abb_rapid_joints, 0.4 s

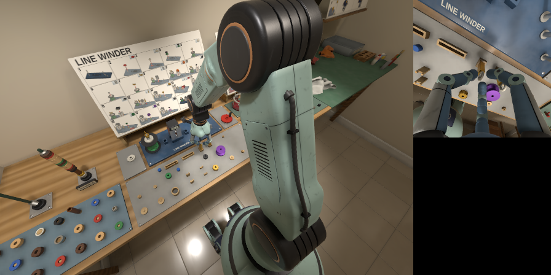R joints 4 19 117 1 35 85, 408 -30 70, 0 0 -100, 0 -100 0, 19, tips 0 -17 146, 15 9 146, -15 9 147. Torso joints 246. Base. Camera 37 171 669, 50 -32 -80, -53 -85 0
MoveAbsJ [4.1,19.4,116.7,1.2,34.7,84.7], vmax, fine, tool0;
g_MoveTo 19.5;
Set_thumb [0.0,-17.5,146.3];
Set_index [15.4,8.9,146.3];
Set_middle [-15.5,9.2,146.5];
Set_torso [245.8];
Set_base [0.0,0.0,0.0];

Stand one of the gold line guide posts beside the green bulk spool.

MoveAbsJ [4.1,19.8,116.8,1.2,34.0,84.7], vmax, fine, tool0;
g_MoveTo 18.0;
Set_thumb [0.0,-15.5,146.3];
Set_index [13.5,8.1,146.4];
Set_middle [-13.6,7.7,146.6];
